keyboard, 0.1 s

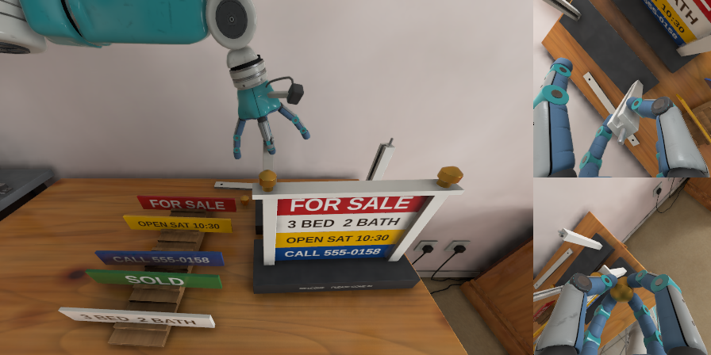R 325 94 178, 9 89 44, -1 44 -90, 21, tips 0 -17 122, 17 0 123, 0 18 123, -17 0 123. L 9 191 366, 27 96 4, 7 2 -100, 18, tips 0 16 123, 76 0 122, 0 -15 123, -75 0 122. Base. Head 26 37. Camera 429, 0 60 80, 100 0 0

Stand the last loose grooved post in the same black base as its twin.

R> x15 L> f1 x15
